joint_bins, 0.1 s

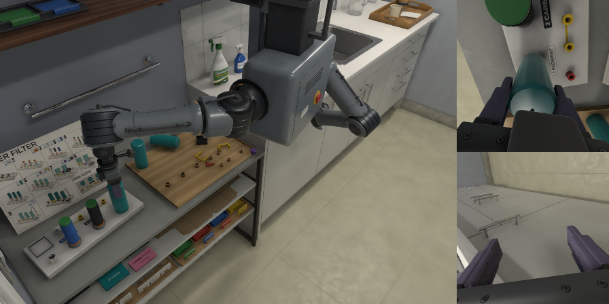R joints -55 -3 29 118 34 -48 -47, 19 -593 66, -4 -71 -70, -2 70 -71, 94. L joints 100 51 -132 94 -56 3 -167, 477 380 142, 0 1 -100, 88 -48 0, 58. Torso joints 506. Base. Camera -387 925 1118, 41 -64 -65, -84 -54 0

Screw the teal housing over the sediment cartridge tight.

128 128 128 128 128 128 128 255 128 128 128 128 128 129 127 198 128 128 128 128
